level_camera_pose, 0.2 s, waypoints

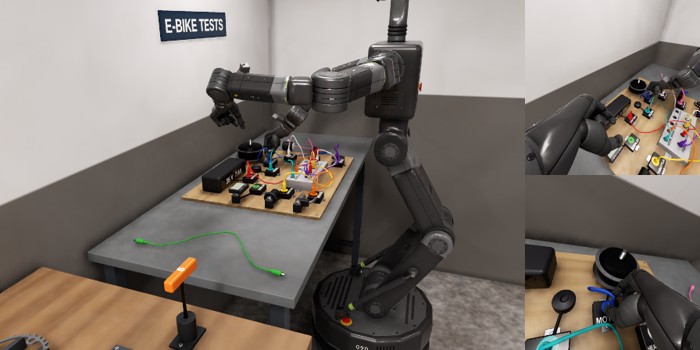R 17 540 1681, -21 96 -17, -62 0 78, 0, tips 16 37 123, 16 58 124, 6 45 63, -10 43 56, -22 42 51. L -86 307 1291, 45 82 36, 62 0 -78, 11, tips 15 -29 125, 15 -66 126, 6 -43 74, -10 -40 66, -22 -39 59. Base. Camera 1421, -1 35 94, 100 2 0
R504635670479596483438500578000t500500500i500500500m500500500r500500500l500500500 L479577573545582536562500422011t500500500i500500500m500500500r500500500l500500500 B500500500

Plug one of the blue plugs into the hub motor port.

R504634670479596483438500578000t505533482i507467481 L478577573545582536562500422011t500501500
